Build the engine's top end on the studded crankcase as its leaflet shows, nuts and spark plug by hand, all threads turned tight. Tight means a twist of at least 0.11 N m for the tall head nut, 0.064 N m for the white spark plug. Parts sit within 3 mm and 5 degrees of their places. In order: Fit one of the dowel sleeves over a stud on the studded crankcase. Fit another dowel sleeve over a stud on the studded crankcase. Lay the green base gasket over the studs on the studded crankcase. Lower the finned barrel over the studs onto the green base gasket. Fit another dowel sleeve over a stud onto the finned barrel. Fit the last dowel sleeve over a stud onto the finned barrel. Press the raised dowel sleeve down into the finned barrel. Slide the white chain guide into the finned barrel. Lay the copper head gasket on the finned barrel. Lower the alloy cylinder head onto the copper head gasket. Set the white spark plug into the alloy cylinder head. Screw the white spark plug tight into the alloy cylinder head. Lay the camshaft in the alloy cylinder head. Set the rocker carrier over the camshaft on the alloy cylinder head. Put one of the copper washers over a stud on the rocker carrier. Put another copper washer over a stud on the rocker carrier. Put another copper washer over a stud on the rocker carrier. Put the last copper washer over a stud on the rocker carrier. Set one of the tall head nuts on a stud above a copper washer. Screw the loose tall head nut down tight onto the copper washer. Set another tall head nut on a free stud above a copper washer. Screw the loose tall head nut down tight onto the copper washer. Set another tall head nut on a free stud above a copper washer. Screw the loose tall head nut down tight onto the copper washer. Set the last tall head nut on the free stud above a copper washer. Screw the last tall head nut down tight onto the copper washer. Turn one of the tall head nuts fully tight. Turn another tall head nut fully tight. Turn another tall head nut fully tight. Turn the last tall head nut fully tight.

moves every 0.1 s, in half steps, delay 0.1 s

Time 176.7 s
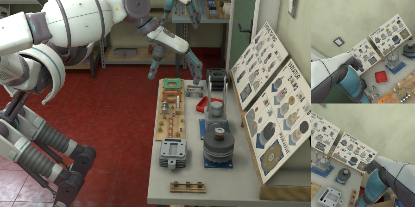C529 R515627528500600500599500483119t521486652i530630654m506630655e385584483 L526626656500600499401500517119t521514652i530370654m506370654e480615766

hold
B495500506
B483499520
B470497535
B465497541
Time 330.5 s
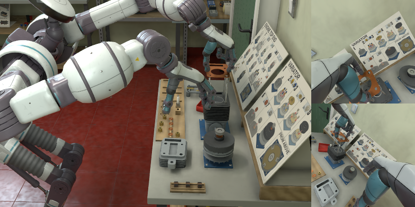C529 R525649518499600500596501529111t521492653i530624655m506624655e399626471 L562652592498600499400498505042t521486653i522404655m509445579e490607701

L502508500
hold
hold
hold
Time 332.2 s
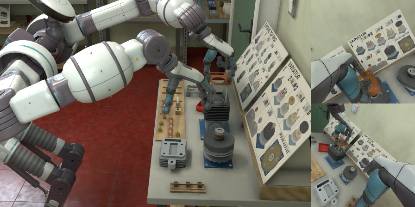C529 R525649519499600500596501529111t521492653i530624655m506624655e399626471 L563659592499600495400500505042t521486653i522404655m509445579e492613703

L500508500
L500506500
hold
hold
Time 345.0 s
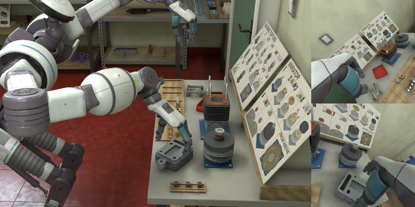C529 R515700540500600500577501436111t521492653i530624655m506624655e414627475 L533649669500600499408500539012t521464653i523420655m509446593e455622779

hold
R500518502
R500534502
R500544502
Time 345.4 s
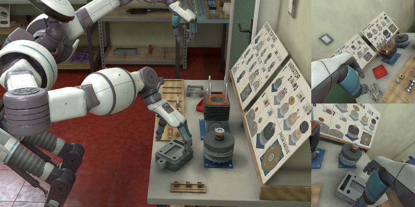C529 R515701540500600500577500436111t521492653i530624655m506624655e415627475 L533649669500600499408500539012t521464653i523420655m509446593e455622779

R500546502
R500540500
R500530500
R500516500
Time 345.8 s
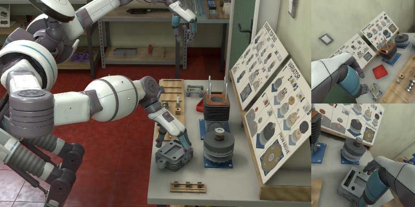C529 R515710541499600500577500436111t521492653i530624655m506624655e417628476 L533649669500600499408500539012t521464653i523420655m509446593e455622779

R500504500
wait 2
Rt500501500i500498500m500498500
Rt500504500i500495500m500495500
Rt500507500i500492500m500492500
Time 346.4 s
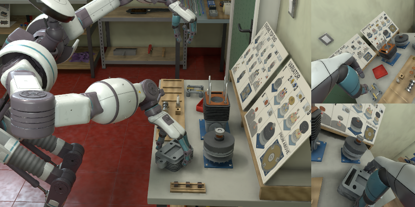C529 R515712541499600500577500436110t521493653i530623655m506623655e418629476 L533649669500600499408500539012t521464653i523420655m509446593e455622779

Rt500510500i500490500m500490500
Rt500510500i500494500m500489500
Rt500499500i500499500m499500500
Rt500510501i500493501m500498500
Rt501523501i500485501m500493499
Rt501532500i500479501m500489499
Ri500479501
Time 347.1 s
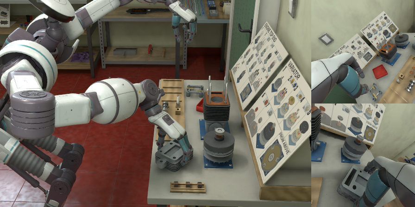C529 R515713541499600500577500436094t521501654i529615655m506616654e418629476 L533649669500600499408500539012t521464653i523420655m509446593e455622779

Rt501532499i499477500m500488499
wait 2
R500484500
R500466500
R500438502500498500500e485490495
R501412504500494500500
R504396507500488500500
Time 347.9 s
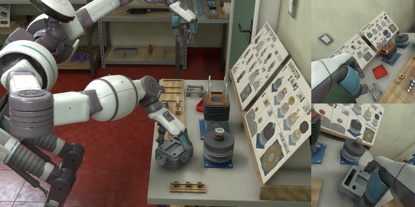C529 R515707541499600500578501437094t521501654i529615655m505616654e416628475 L533649668499600499408500539012t521464653i523420655m509446593e455622779

R508388511500484500500
R511386514500482500500
R516386517500482500500e495472505
R521388522500482500500
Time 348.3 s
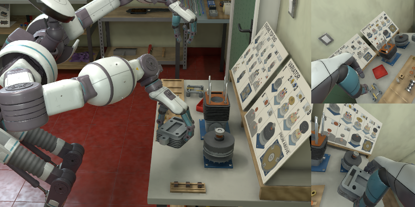C529 R517682543499600500585501447094t521501654i529615655m505616654e412620476 L533649669499600499408500539012t521464653i523420655m509446593e455622779

R524392528500482500500
R532394536500482498500
R537400543500482498500
R543408552500482500500e539456533
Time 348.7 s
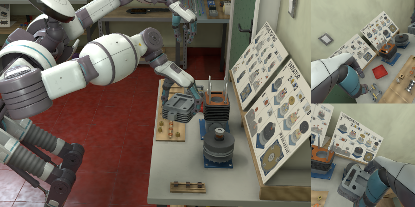C529 R524660550499600500591500459094t521501654i529615655m505616654e417610481 L533649668499600499408500539012t521464653i523420655m509446593e455622779

R551418559502482500500e549458541
R558430566502482500500
R563440571500482498500
R566454576500482498500
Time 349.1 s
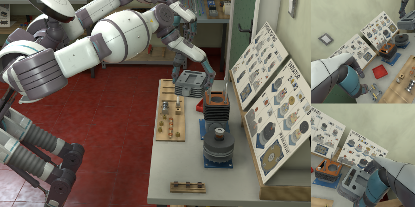C529 R535645563498600500596501472094t521501654i529615655m505615654e429600492 L533649668499600499408500539012t521464653i523420655m509446593e455622778

R569470580500482498500
R569486580502480498500e569488557
R569500578502482498500e568502554
R563520571502486498500e561506551
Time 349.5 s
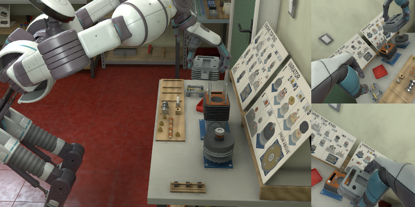C529 R549640578499600499599501485094t521501654i529615655m505615654e440596502 L533649669500600499408500539012t521464653i523420655m509446593e455622778

R553532561502488498500e550506543
R535534542502492498500e536512527
R519528523e521512512
R507516507e509510502
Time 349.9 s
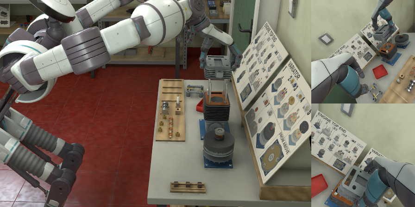C529 R561648592499600500600501494094t521501654i529615655m505615654e453599512 L533649669499600499408500539012t521464653i523420655m509446593e455622779

Re500502498
Rt500532499i500478500m501488500
hold
hold
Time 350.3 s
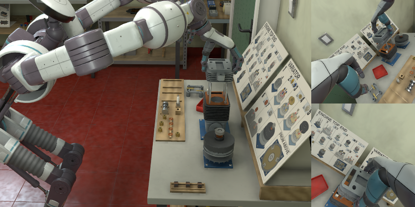C529 R562650592499600500600501494094t521501654i530615655m506616654e453599512 L533649668499600499408500539012t521464653i523420655m509446593e455622779

R498494500
hold
R496492501
hold
hold
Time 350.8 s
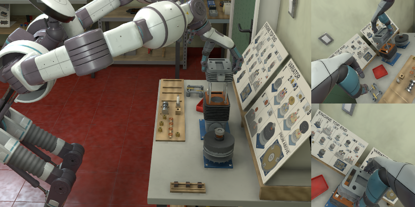C529 R562650592499600500600501494094t521501654i530615655m506616654e453599512 L533649669499600499408500539012t521464653i523420655m509446593e455622779

R498494500500498500500
hold
hold
R500496500
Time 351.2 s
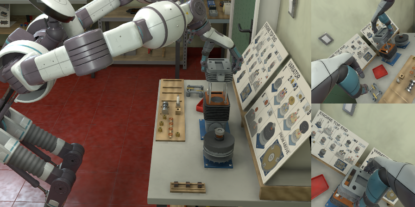C529 R561650592499600500600501495094t521501654i530615655m506616654e453599512 L533649669499600499408500539012t521464653i523420655m509446593e455622779

R498498500
R498500500502500500500
R498500500
R500502498
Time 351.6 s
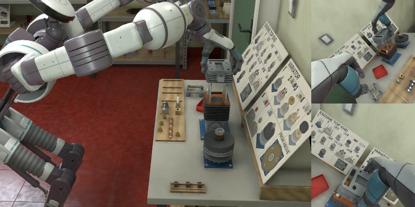C529 R562651592499600501600501495094t521501654i530615655m506616654e453600511 L533649669499600499408500539012t521464653i523420655m509446593e455622779

R500504500
R498504500
R496502501
R498502500
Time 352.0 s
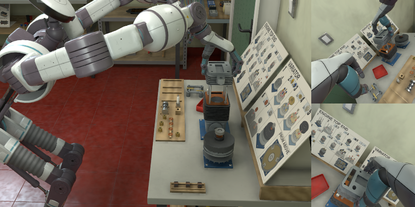C529 R562653592499600501600501495094t521501654i530615655m506615654e453600511 L533649669499600499408500539012t521464653i523420655m509446593e455622779

R498504500
R498504500502500500500
R498500500t502532499
hold
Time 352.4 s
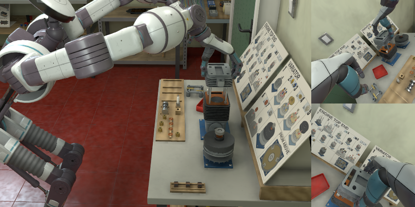C529 R562655592499600501600501495094t521501654i530615655m506616654e453601511 L533649669499600499408500539012t521464653i523420655m509446593e455622779

hold
hold
hold
R500512500
R498534500
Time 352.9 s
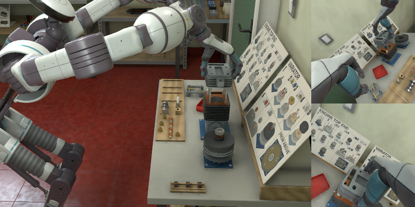C529 R562656592500600502600500495094t521501654i530615655m506615654e453601510 L533649669499600499408500539012t521464653i523420655m509446593e455622779

R498552500500502500500
R498552500
R498546500e507522494
R498532500e507520496
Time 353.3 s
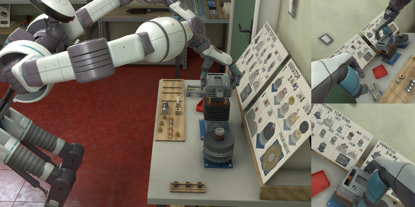C529 R562668592499600501600501494094t521501654i530615655m506615654e454604510 L533649669499600499408500539012t521464653i523420655m509446593e455622779

R498514500
R498498500
hold
hold
hold
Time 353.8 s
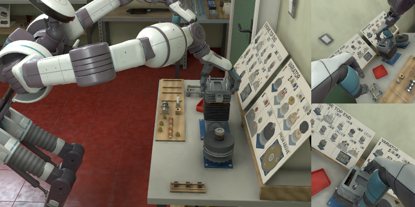C529 R562672592500600501600501494094t521501654i530615655m506615654e455607509 L533649669499600499408500539012t521464653i523420655m509446593e455622779

hold
R498498500
R498500500500500498500
R498500500
hold
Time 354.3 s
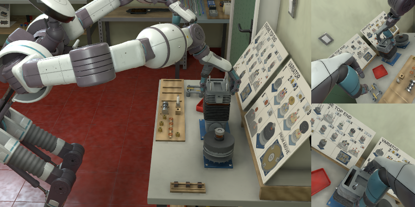C529 R562673592500600501600500494094t521501654i530615655m506615654e455608509 L533649669499600499408500539012t521464653i523420655m509446593e455622779

R498494500
R496494501
hold
R498494498
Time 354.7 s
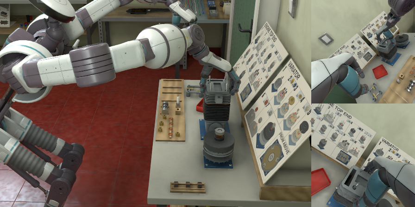C529 R561673592500600501600500494094t521501654i530615655m506616654e455608509 L533649669499600499408500539012t521464653i523420655m509446593e455622779

R500494498
R500494500
R500494502
hold
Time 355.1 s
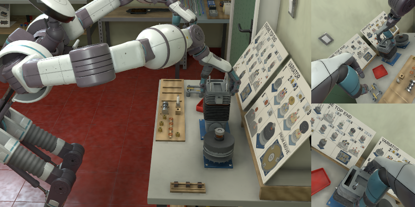C529 R562673592500600501600500494094t521501654i530615655m506615655e455608509 L533649669499600499408500539012t521464653i523420655m509446593e455622779

R498494502t503532499
hold
R498494500
hold
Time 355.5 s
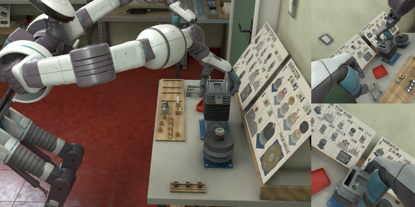C529 R562674592500600501600500494094t522501654i530615655m506615655e455608509 L533649669499600499408500539012t521464653i523420655m509446593e455622779

R498494500
R498494500
hold
hold
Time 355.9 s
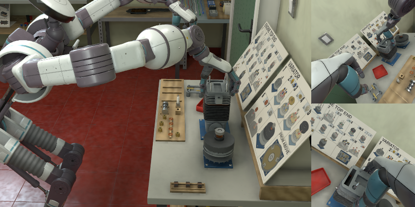C529 R562674592500600501600500494094t522501654i530615655m506615655e455608509 L533649669499600499408500539012t521464653i523420655m509446593e455622779

hold
R498494500
R498498500
R498502500500500502500
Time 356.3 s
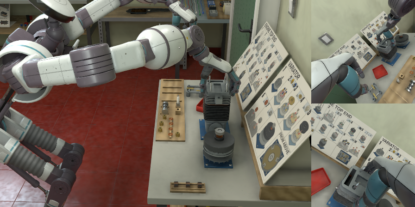C529 R561674592500600501600500494094t522501654i530615655m506615655e455608509 L533649669499600499408500539012t521464653i523420655m509446593e455622779

R498502500
R498500500
hold
hold
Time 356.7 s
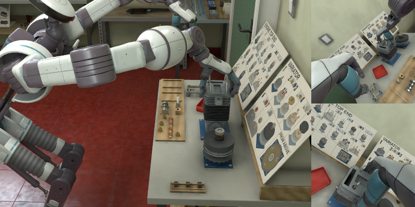C529 R561675592500600501600501494094t522501654i530615655m506615655e455608509 L533649669499600499408500539012t521464653i523420655m509446593e455622779

R500494500
hold
R498494500t501532499
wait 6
R498498500t500521501i499486501m500492500
Rt500505500i500497500m500498500
Rt500499500i500501500m500501500
hold
Rt500499500i500501500m500501500
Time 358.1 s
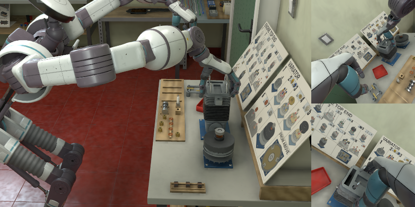C529 R561675592500600501600501494098t522499653i530617654m506617655e455608509 L533649669499600499408500539012t521464653i523420655m509446593e455622779

hold
Rt500497500i500503500m500503500
Rt500493500i500506500m500507500
Rt500494500i500506500
Rt499497500i500503500m500503500
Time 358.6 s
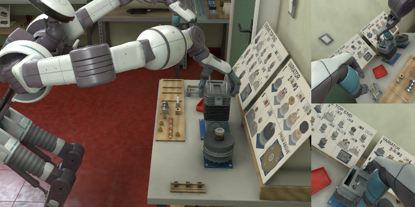C529 R561675592499600501600501494109t522493653i530622654m506622655e455608509 L533649669500600499408500539012t521464653i523420655m509446593e455622779

R500494500
R500476500
R500454500
R500432500
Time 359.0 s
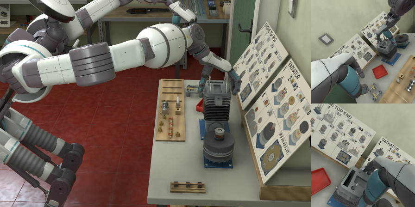C529 R561672592499600501600501494112t521492653i530624654m506624655e455607509 L533649669499600499408500539012t521464653i523420655m509446593e455622779

R500422502
R500428500e491476506
R500446500e495486503
R500474498
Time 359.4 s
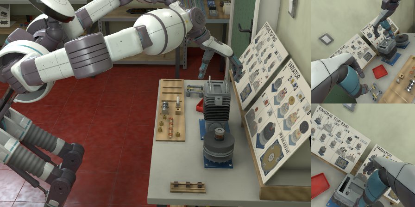C529 R561656592500600501600501494112t521492653i530624654m506624655e453601510 L533649669500600499408500539012t521464653i523420655m509446593e455622779

hold
R500500500
hold
hold
Rt500499500i498501500m500489499
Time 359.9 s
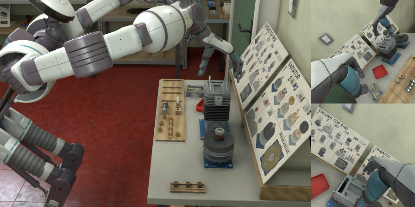C529 R561654592499600501600501494112t521492653i530624654m506624655e453601511 L533649669500600499408500539012t521464653i523420655m509446593e455622779

Rt500497499i495503499m500463489
Rt500496499i493504499m501441464
Rt500495499i494504499m502446449
Rm501471457
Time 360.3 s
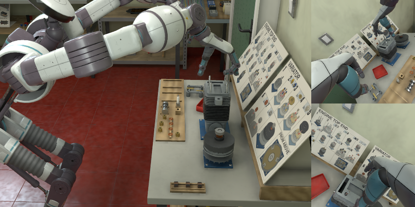C529 R561654592499600501600501494089t521487652i524629653m507564620e453601511 L533649669500600499408500539012t521464653i523420655m509446593e455622779

Rm501491479
Rm501498489
Rm500499493
hold
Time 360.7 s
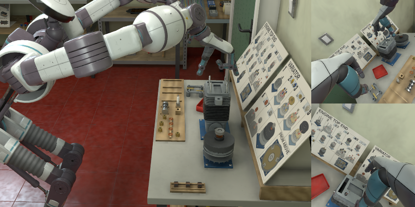C529 R561654592499600501600501494085t521486652i522628653m508555595e453601511 L533649669500600499408500539012t521464653i523420655m509446593e455622779

hold
R490486480500498500500t500509502i499496501 L495522485500490498500
R479474455500494500500t500512502i499493502 L487544468500478498500
R467472429500492500500t500514501i500491501 L481556455501470496500
